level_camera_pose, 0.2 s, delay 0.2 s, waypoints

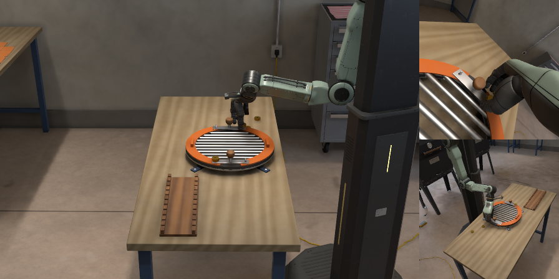R 118 1072 2270, 1 100 0, -19 0 98, 34, tips 19 28 149, 30 80 150, 8 80 150, -13 49 80. Base. Camera 1140, 0 45 89, 100 0 0
R529768817501600500481500598034t500500500i500500500m500500500r500500500 B500500500

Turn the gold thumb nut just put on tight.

R538768811499600500480499598029t501505500i500499500
